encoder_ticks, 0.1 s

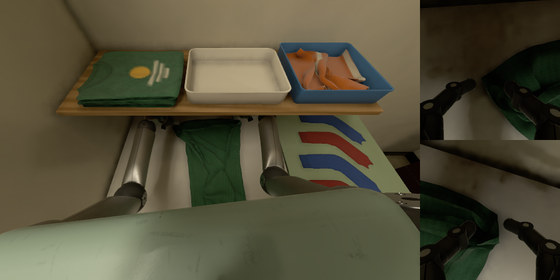R joints 22 1 12 76 -29 -71 90, 688 -251 816, 44 13 -89, 29 -96 0, 34, tips 0 -27 145, 23 103 129, 0 25 147, -23 101 130. L joints 22 2 -5 75 -20 -68 100, 689 162 805, 45 -11 -89, -26 -97 -1, 35, tips 0 27 145, 23 -103 129, 0 -25 147, -23 -102 129. Torso joints 801. Base. Head -6 59. Camera 123 -8 1512, 51 -6 -86, -11 -99 0
2302,2057,2185,2910,1724,1241,3072,34,0,-27,145,23,103,129,0,25,147,-23,101,130,2296,2066,1987,2903,1824,1274,3190,35,0,27,145,23,-103,129,0,-25,147,-23,-102,129,801,0,0,2048,1976,2717

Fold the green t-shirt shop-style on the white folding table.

2310,2054,2209,2898,1698,1240,3058,35,0,-27,145,23,103,129,0,25,147,-23,102,129,2303,2069,1996,2893,1790,1280,3202,34,0,27,145,23,-103,129,0,-26,147,-23,-102,130,800,0,0,2048,1976,2717
